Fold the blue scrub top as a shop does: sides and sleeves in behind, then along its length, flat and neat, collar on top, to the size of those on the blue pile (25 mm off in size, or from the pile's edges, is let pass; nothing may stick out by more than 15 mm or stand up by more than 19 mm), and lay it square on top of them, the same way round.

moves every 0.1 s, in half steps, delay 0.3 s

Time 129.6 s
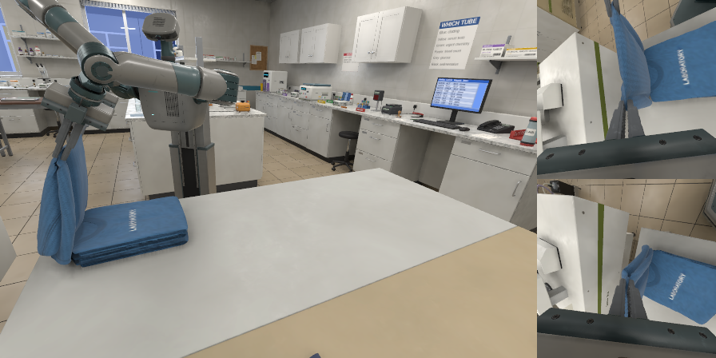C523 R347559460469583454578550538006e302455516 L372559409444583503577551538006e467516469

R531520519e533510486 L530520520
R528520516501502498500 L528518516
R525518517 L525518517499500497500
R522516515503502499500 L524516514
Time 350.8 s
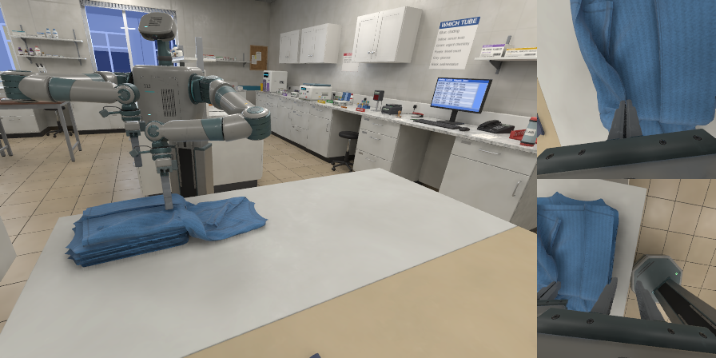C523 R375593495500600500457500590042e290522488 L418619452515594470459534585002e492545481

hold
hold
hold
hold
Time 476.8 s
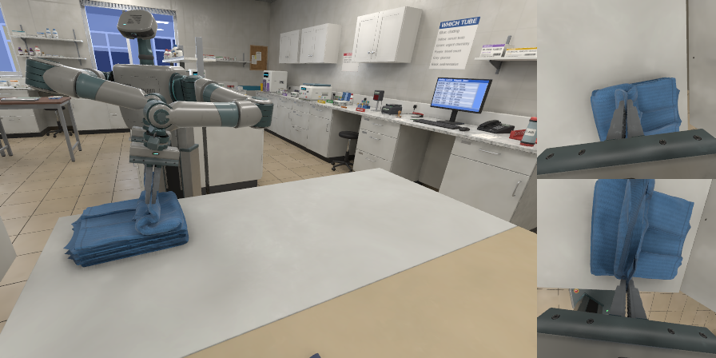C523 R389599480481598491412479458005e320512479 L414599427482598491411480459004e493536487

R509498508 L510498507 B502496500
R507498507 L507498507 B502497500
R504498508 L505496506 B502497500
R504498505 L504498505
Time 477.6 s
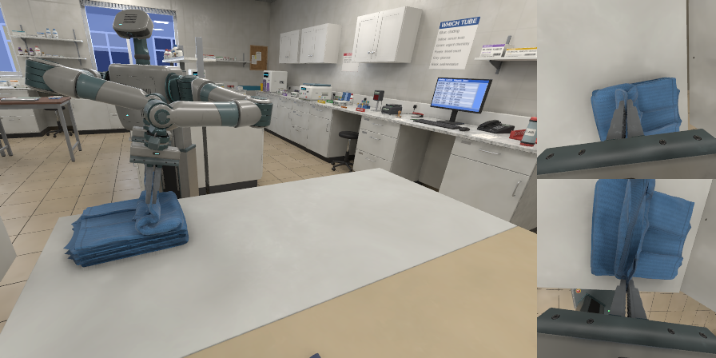C523 R390599480481598491412479458005e321513478 L415599427482598491411480459004e492536488

R498498503 L499498502
hold
hold
hold
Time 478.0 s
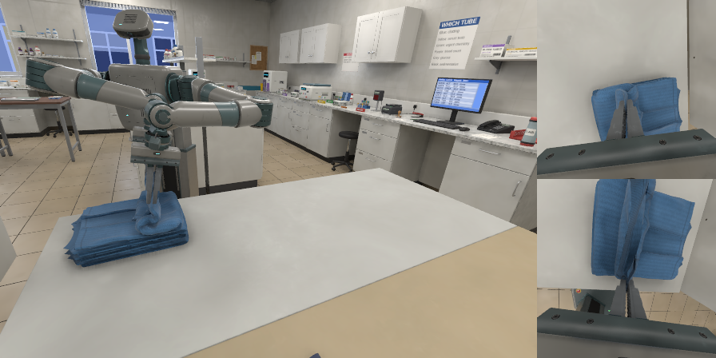C523 R390599480481598491412479458005e321513478 L415599427482598491411480459004e492536488

R493498500501500498500 L494496501501500498500
R488498497502500494500 L489496498502500494500
R483496493503500492500 L482496495503500492500
R480496494504500491500 L478496493504500491500
R478496493505500489500 L477494491505500489500
R477498491505500489500 L476494489505500489500
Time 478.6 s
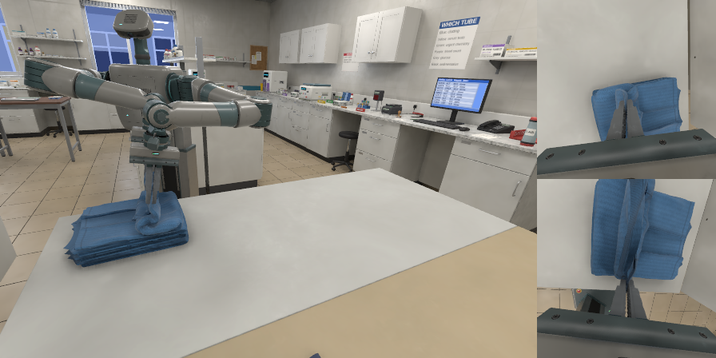C523 R389599480483598492411481458005e318513477 L414599427484598492411482458004e490535486

R473498489506500487500 L475496488505500486500
R472498488506500487500 L472498488505500486500
R469498486507500486500 L470496487506500485500
R469498486507500486500 L469496486506500485500
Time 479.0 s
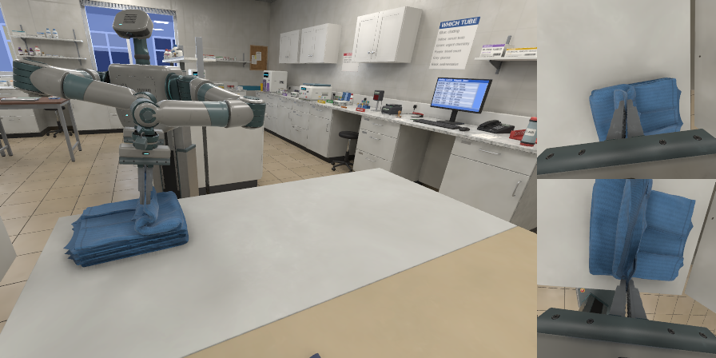C523 R385598478489599495410488457005e310514476 L410598425489599495410488458004e484535480

R467498485508500484500 L467496485506498485500
R466498486507500483500 L466498486506498485500
R464498485507500483500 L464498485507500483500
R462498484507500483500 L462496484507500483500
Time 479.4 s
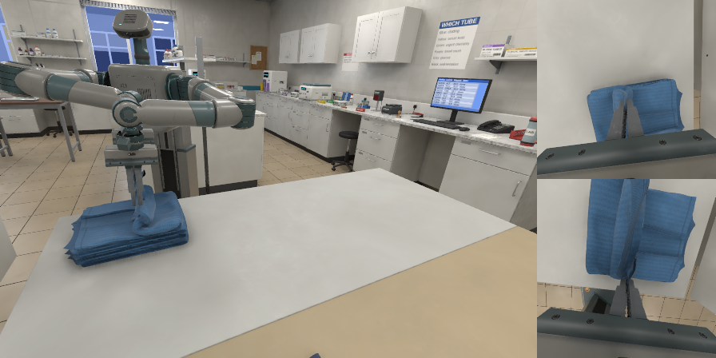C523 R380598475497600499410497457005e299517475 L405598422498600499409497458004e476534473

R462500484508500484500 L462498484507500483500
R461502486508500484500 L462502484507500483500
R461504486508500484500 L461506486507500483500
R460506485507500483500 L461506486507500483500
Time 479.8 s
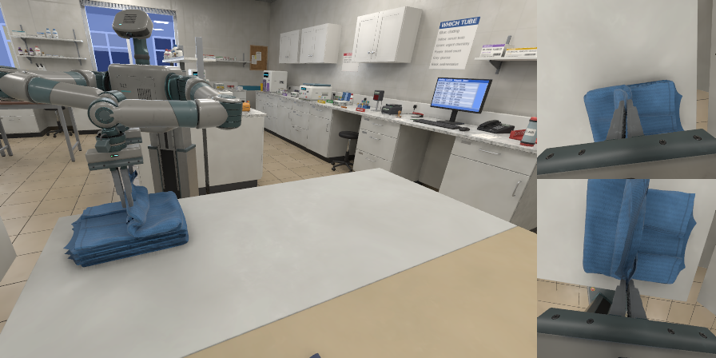C523 R375598472506600503410507457005e286520475 L400598419507600503410507457004e465533466

R460510485508500484500 L461508486507500483500
R460510485508500484500 L462508484507500483500
R464512485508500484500 L462510484507500486500
R464512485507500483500 L464510485507500486500e416490474
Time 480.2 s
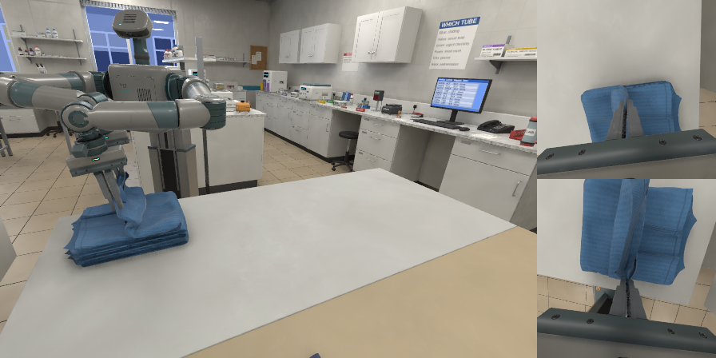C523 R368600469515599507411517458005e274525477 L394600417516598507411517458004e453533461

R466512486506500485500 L466512486506500485500e418482478
R467512488506500487500 L467512488505500486500e421482480
R467514488506500487500 L468514490503500488500
R471516490505500489500 L471514490503500488500
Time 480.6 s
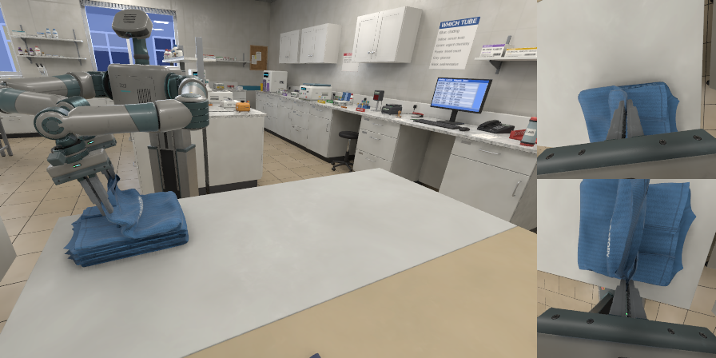C523 R363602467524596512413527458005e264530480 L388602414524596512413527459004e440532457

R472516488505500489500 L473514489505500489500
R475516490504500491500 L475514490505502489500
R476516493504500491500 L477516491504502491500
R480514494504500491500 L478514493503500492500e440502496
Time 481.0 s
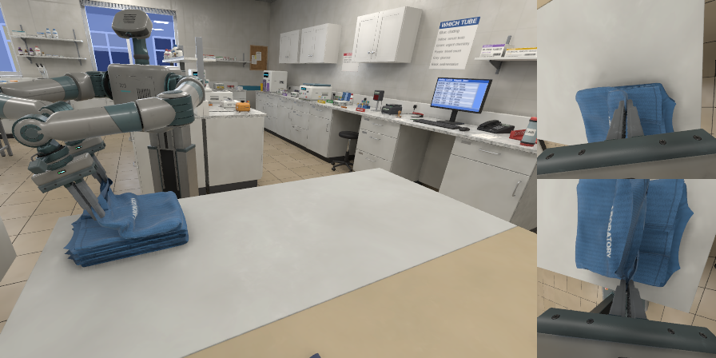C523 R358604465530594514415533459005e259534482 L384604412530594514415533459004e432531455

R482512495503500492500 L482512495503500492500e442498497
R486510495503500492500 L486508495502500494500e449494497
R489506498 Le461498497
L496502499
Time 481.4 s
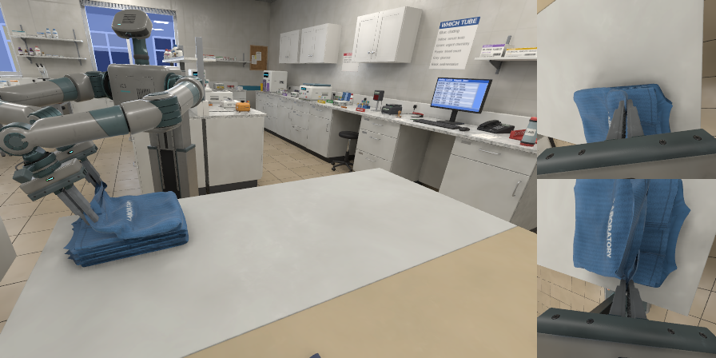C523 R354607463535592517417539460005e253539485 L379607410535592517417539461004e420532454

L499500502
hold
hold
hold
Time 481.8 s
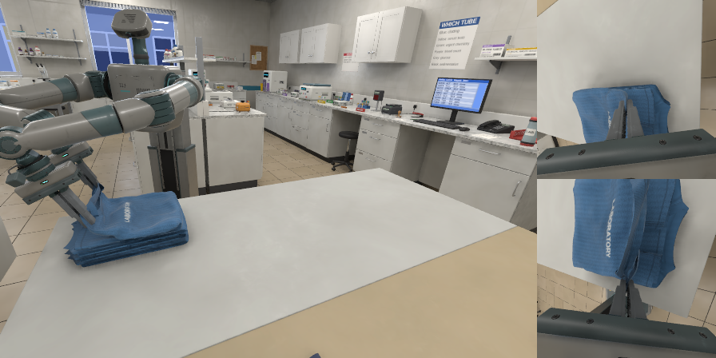C523 R353608462537591517418541460005e251540486 L378608409537592517417540461004e417531454

L501498503501500498500
hold
R497500501501500498500 L497500501
R496504499502500497500 L494504498
R491508499503500495500 L488506497
R489512498504500493500 L486510495
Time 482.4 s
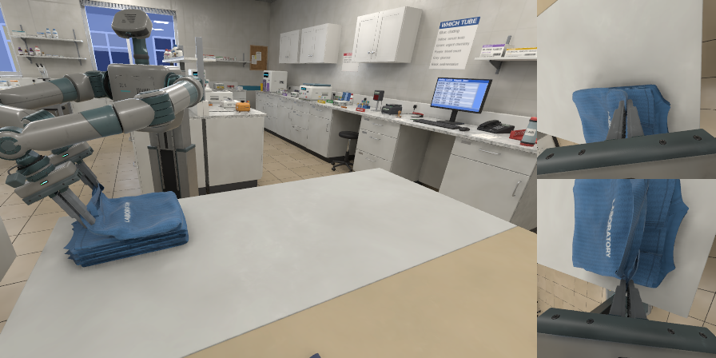C523 R353608462537591517418541460005e251540486 L378608409537591518417541461004e416531454

R488512497506500492500 L483512493
R486514495504502491500 L483512493
R486514495504502491500 L481512492
R486516495504500491500 L481512492
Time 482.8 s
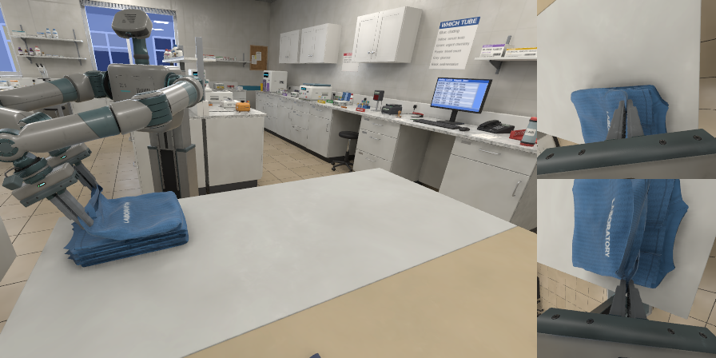C523 R352610462539590519419543461005e250542487 L377609408537591518417541461004e414532454

R488514497504500491500 L481512492
R488514497504500493500 L483512493
R489512498504500493500 L485510494
R491508499503500495500 L489508495
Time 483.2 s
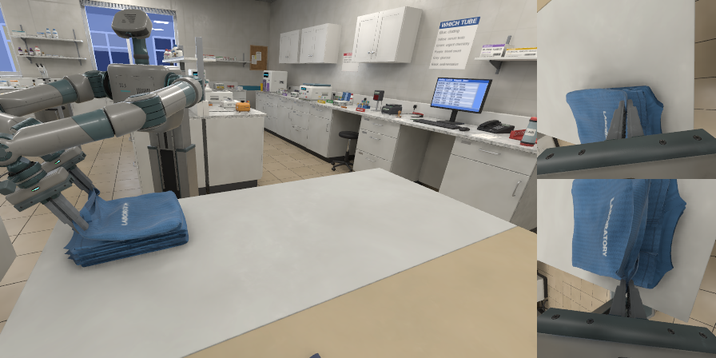C523 R349612461544587521421549463005e246547490 L373612407537591518418541461004e407534454

hold
hold
R499500502
hold
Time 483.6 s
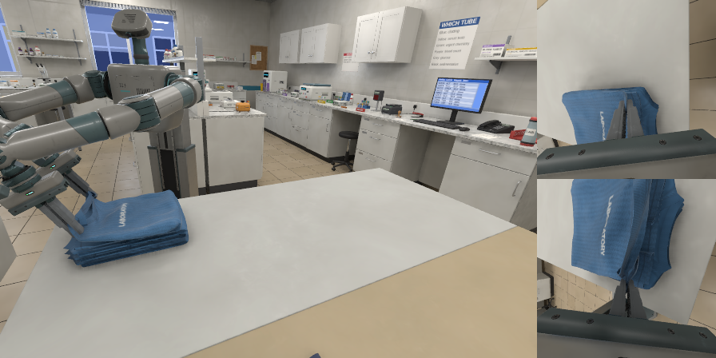C523 R347615460547585523423552464005e245549491 L371614405537591518418541461004e403536455

hold
R501498503
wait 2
R501502503 L501502503
R499508502 L499508502
R497514501 L497514501
R497516501499500497500 L497518501
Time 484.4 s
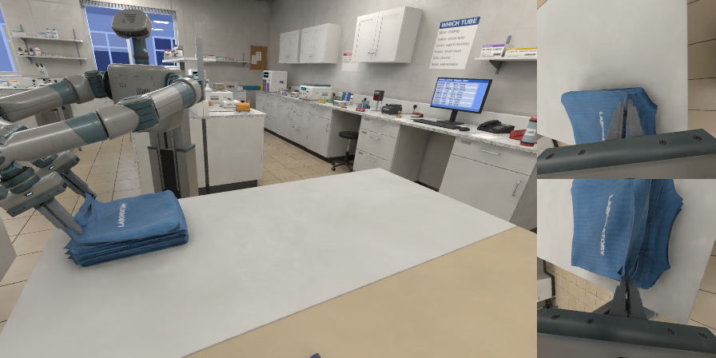C523 R347615460547585523423553464005e245550491 L370614405537591518418541461004e403536455

R497516501 L497518501500498500500
R497514501 L497514501
L499508502
hold
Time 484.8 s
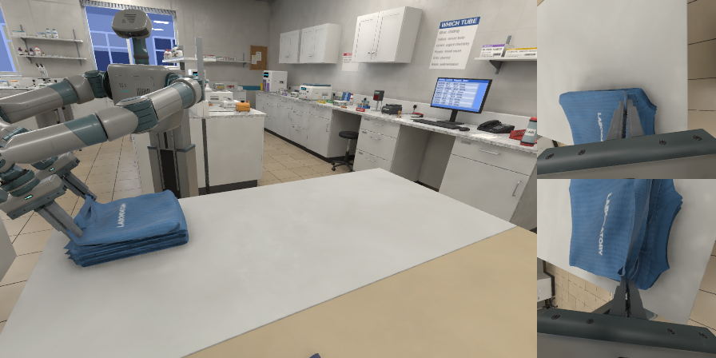C523 R347617460548585523423553464005e245551492 L370617405537591518418541461004e401538455

hold
hold
hold
hold
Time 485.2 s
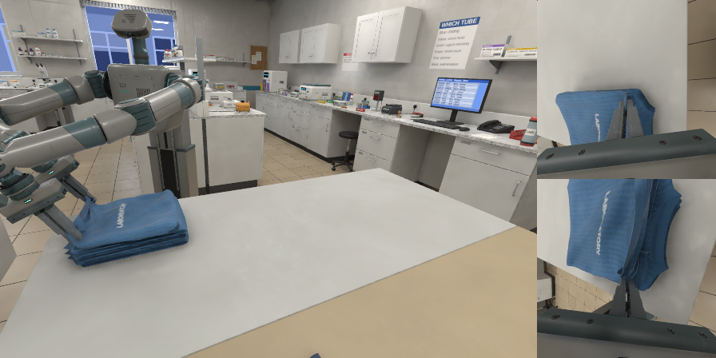C523 R346619459548585523424553464005e244552492 L369619404537591518418541460004e400538455

R499498502500498500523 L501498503500500500523
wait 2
R500498500499500502500
L499498504497502501500
R497498501 L498498503
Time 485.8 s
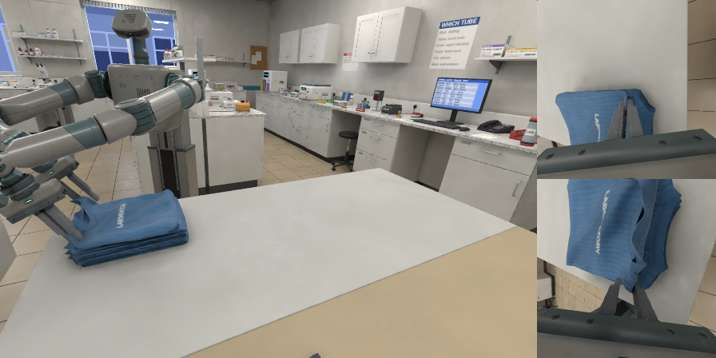C523 R346619459548585523424553463028e244552492 L369619404537591518418541460004e400539455

R494500498499500502500 L497498501498502503500
R489500498498500503500 L493500500497500505500
R485500494497500505500 L488500497496500509500
R481500492497500508500 L483500496495500511500
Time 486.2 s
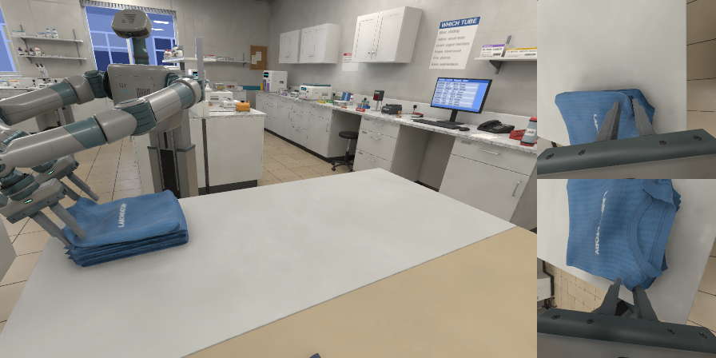C523 R346619459548585523423553463028e245552492 L369619404537591517418541461027e400538455

R478500490497500508500 L482500495495500511500
R475500490497500508500 L480498494495500511500
R472498488496500507500 L477498491495500511500
R470496487494500508500e495480497 L477494491494500513500
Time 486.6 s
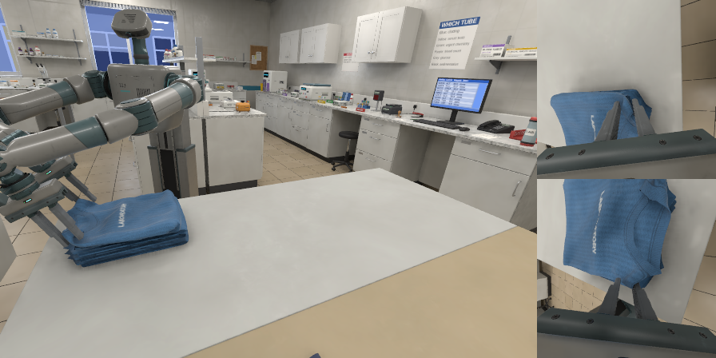C523 R343619458545587522422550463028e244550492 L367619403532593515416536460027e402538455

R470494487495500511500 L475492490494500513500
R473490489494500513500 L478490493494500513500
R481486492494500513500 L485486497494500513500
R486484495492500512500 L492484502495500511500
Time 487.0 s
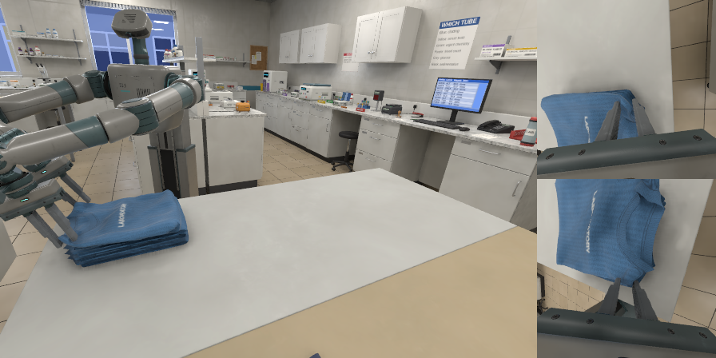C523 R339619456541589520420546461028e243548492 L363619402526596512414529459027e403538455

R492478497491500513500 L497476505497498512500
R497472498490500515500 L497470508498498511500
R501466498490502515500 L497464508499498512500
R502462497490502515500 L497462508500500510500
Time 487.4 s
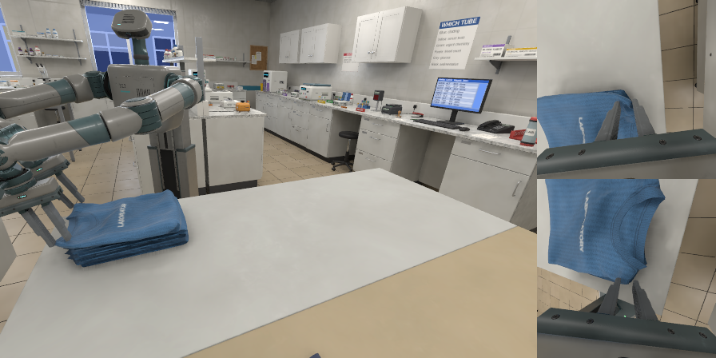C523 R335617454535592516417539460028e242543491 L361617401520598510412522458027e407536454

R502460497490502515500 L499462509500500510500
R503460495488500514500 L498460511499500509500
R507462497489500512500 L502460511500500507500
R511464498489500509500 L504462512503500507500
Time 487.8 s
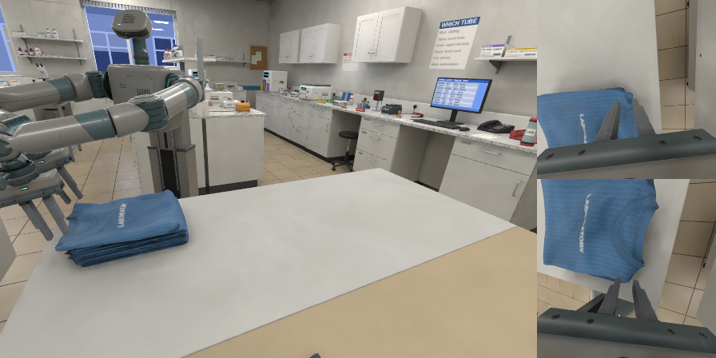C523 R335612453528596511414530459028e244537489 L360612401514599509411517457027e413534454

R516464498490502508500 L508464517503500507500
R520464499490502508500 L511466520504498508500
R526466498490500508500 L513466523
R529466500490500508500 L518466524503500507500
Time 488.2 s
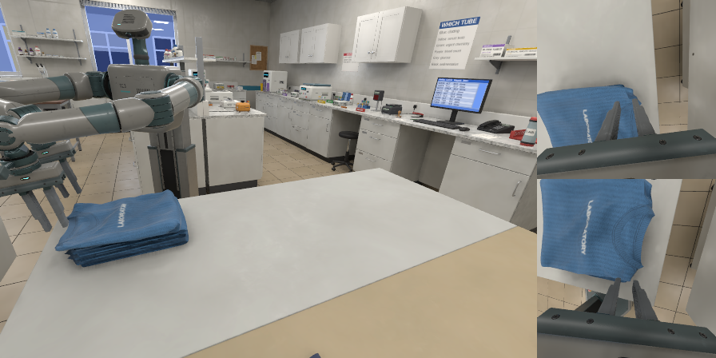C523 R336606452521598505412521457028e247531487 L360606403510599509410513458027e418531454

R533468501490500508500 L520468528503500507500
R535468502491500506500 L521468529503500507500
R536468500493502507500 L523468530504500505500
R536470500493502507500 L524470529504498505500
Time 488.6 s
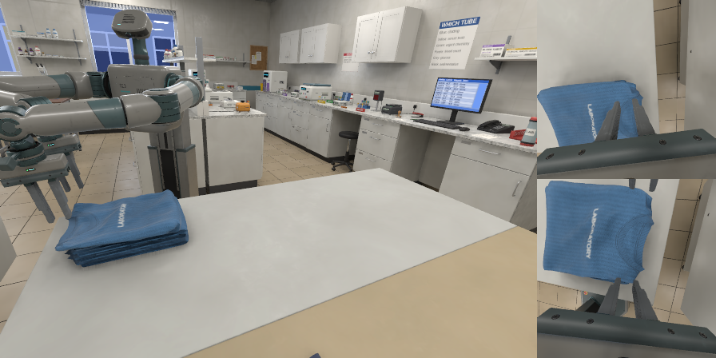C523 R340601452517599499411515457028e251526485 L362601406506599511410510457027e425529454

R536472500493500507500 L523472530504500505500
R534474499492500504500 L522474527
R524482500 L515480520502500504500
R513488502
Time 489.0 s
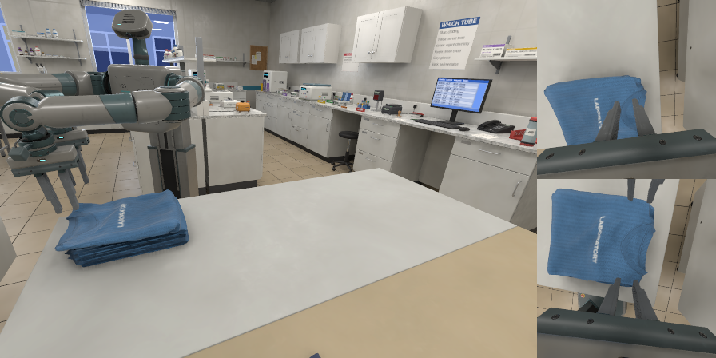C523 R346596451513599495410509457028e258522482 L366596410503599512410508457027e432527455

hold
hold
L498498503
hold
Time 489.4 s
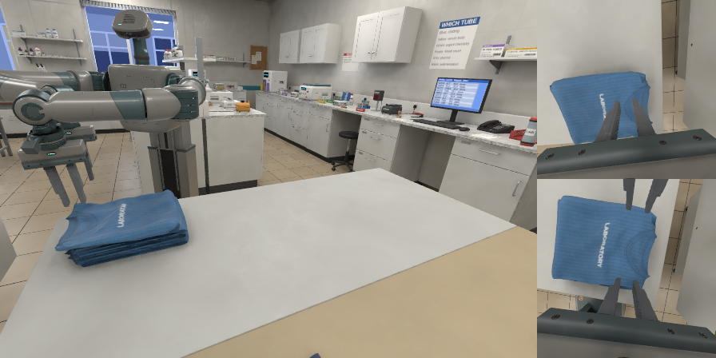C523 R350593451511599492410507457028e261520481 L369593413501599513410506457027e436526456

hold
hold
L498498503
hold
hold
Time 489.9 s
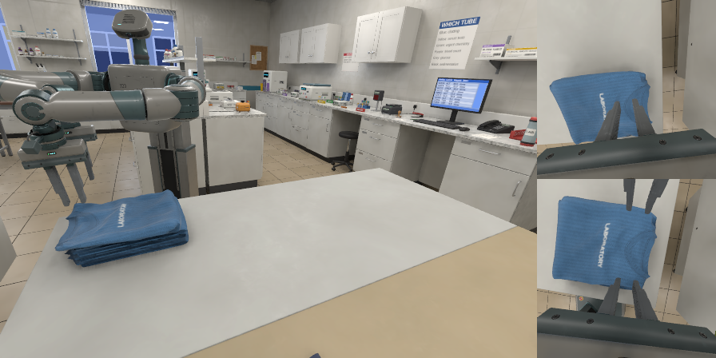C523 R350593451511599492410507457028e261520481 L368593413501599514410506457027e436526456

B498503500
B491513500
B482527500
R508496506499500502500 B474538499
B471543499
B471543500
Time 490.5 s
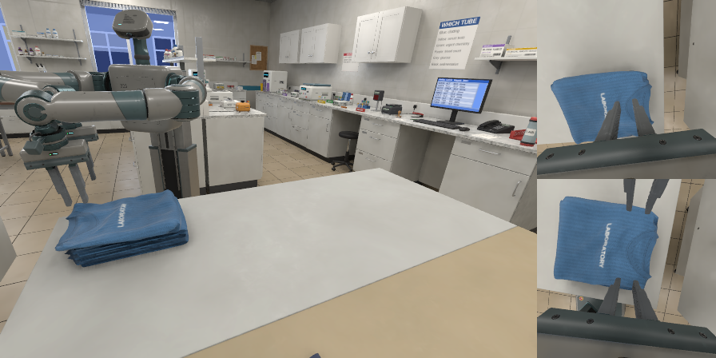C523 R354594453512599492410508457028e267520483 L372594415501599514410507457027e442526458

B475537500
B483526500
L488500499 B492511500
hold
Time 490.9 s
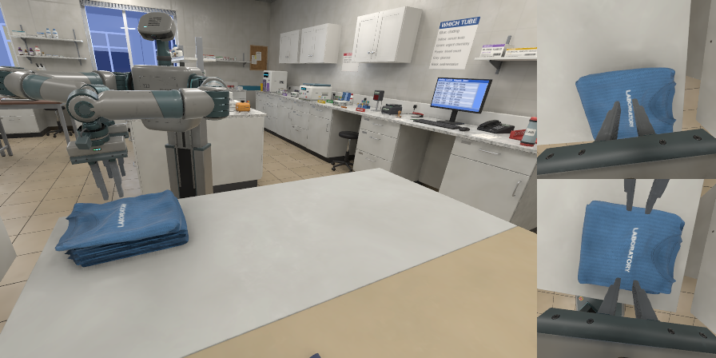C523 R377593463511599492410506457028e287520492 L395593425500599514410506457027e461526467

hold
hold
hold
hold
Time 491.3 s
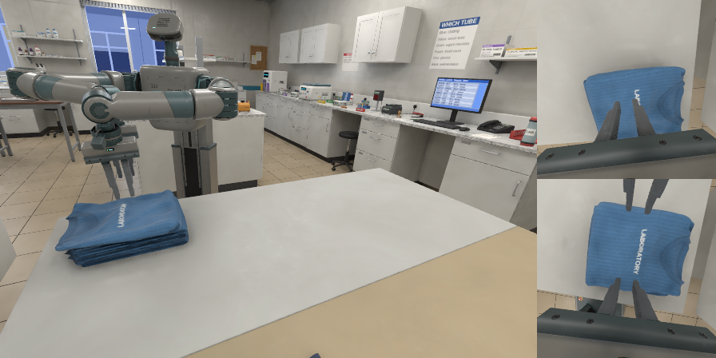C523 R377594463511599492410507457028e289520494 L395594426501599514410507457027e463526468

hold
hold
hold
hold
